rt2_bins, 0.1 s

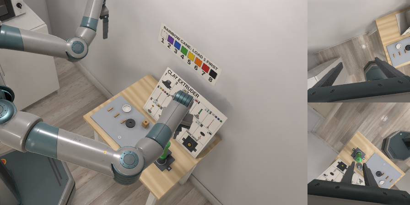R 678 -424 285, 0 -1 -100, -71 71 0, 32. L 675 308 310, 0 0 -100, 0 -100 0, 128. Base. Camera 146 -857 1434, 39 44 -81, 85 -51 13

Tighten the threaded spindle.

0 127 128 128 128 128 171 192 128 128 128 128 128 128 0 128 128 128
